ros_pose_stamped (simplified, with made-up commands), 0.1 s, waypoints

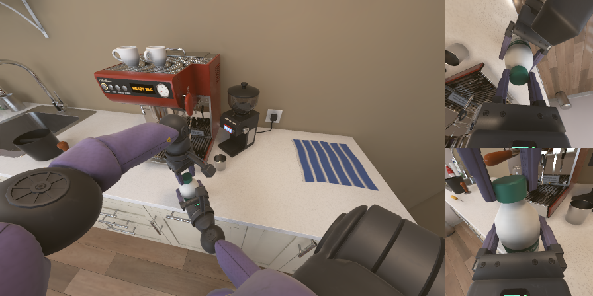R 392 -115 107, 100 -8 -4, -8 -100 0, 63. L 386 -114 177, 0 0 -100, -24 97 -1, 31. Camera 94 -49 544, 62 -42 -67, -56 -83 0
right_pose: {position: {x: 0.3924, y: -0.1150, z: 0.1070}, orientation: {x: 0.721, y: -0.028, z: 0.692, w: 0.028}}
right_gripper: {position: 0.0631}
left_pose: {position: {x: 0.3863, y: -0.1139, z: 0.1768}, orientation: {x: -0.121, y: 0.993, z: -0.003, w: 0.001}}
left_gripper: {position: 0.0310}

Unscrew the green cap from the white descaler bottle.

right_pose: {position: {x: 0.3929, y: -0.1143, z: 0.1078}, orientation: {x: 0.718, y: -0.038, z: 0.694, w: 0.037}}
right_gripper: {position: 0.0583}
left_pose: {position: {x: 0.3855, y: -0.1132, z: 0.1775}, orientation: {x: -0.240, y: 0.971, z: -0.002, w: 0.002}}
left_gripper: {position: 0.0000}
